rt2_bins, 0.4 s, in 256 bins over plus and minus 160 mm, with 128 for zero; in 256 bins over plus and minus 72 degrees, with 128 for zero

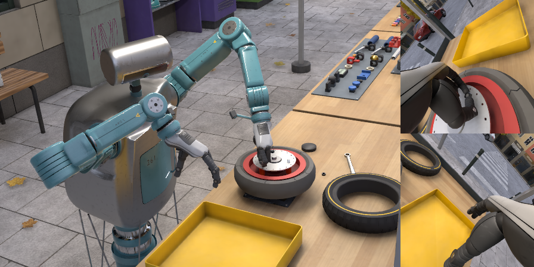R 447 -261 265, 0 0 -100, 100 0 0, 96, tips 15 -12 123, 21 106 124, 4 106 125. L 492 99 117, 0 0 -100, -58 82 0, 2, tips 18 -34 106, 18 -58 108, 7 -44 64. Base. Camera 1081 -1378 1020, -43 79 -44, 89 45 -8

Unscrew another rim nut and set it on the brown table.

0 128 128 128 128 128 128 0 128 128 128 128 128 128 128 128 128 127 129 128 128 128 158 253 128 128 128 128 129 127 128 128 130 128 128 128
